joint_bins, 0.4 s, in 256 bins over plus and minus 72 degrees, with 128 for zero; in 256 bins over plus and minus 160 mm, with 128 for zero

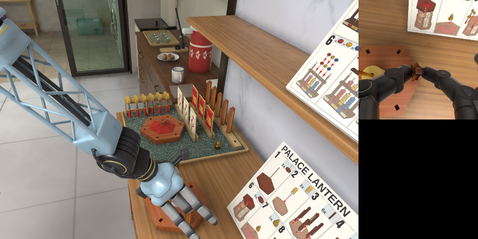R joints 78 32 32 123 3 -6 55, 545 -495 930, 54 -29 -79, -41 -91 6, 12, tips 0 -21 174, 30 95 176, 0 15 176, -30 108 170. Torso joints 469. Base. Camera 174 -806 1533, 59 57 -57, 71 -70 3

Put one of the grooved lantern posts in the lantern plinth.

130 125 130 128 129 132 129 53 128 121 129 128 143 120 128 138 129 128 137 122 128 128 128 128
